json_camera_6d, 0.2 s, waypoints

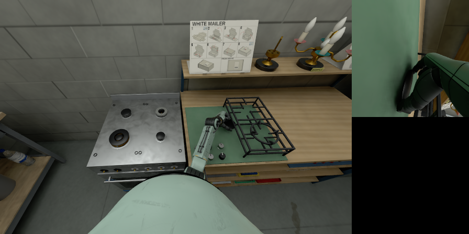R 396 47 947, 81 40 43, 3 -76 64, 63, tips 20 0 149, 20 111 151, 8 52 80, -13 49 71. Base. Head -1 50. Camera 1641, 0 -64 -77
{"arm": {"position": [0.396, 0.047, 0.947], "rotation": [-0.588, 0.507, 0.631, 0.031, -0.764, 0.644], "gripper": 0.063, "thumb": [0.020, 0.000, 0.149], "index": [0.020, 0.111, 0.151], "middle": [0.008, 0.052, 0.080], "ring": [-0.013, 0.049, 0.071]}, "base": [0.000, 0.000, 0.000], "head": [-0.019, 0.874]}

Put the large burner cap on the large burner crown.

{"arm": {"position": [0.381, 0.044, 0.948], "rotation": [-0.587, 0.508, 0.631, 0.031, -0.764, 0.644], "gripper": 0.048, "thumb": [0.021, 0.026, 0.149], "index": [0.021, 0.087, 0.151], "middle": [0.008, 0.053, 0.077], "ring": [-0.013, 0.050, 0.068]}, "base": [0.000, 0.000, 0.000], "head": [-0.019, 0.874]}
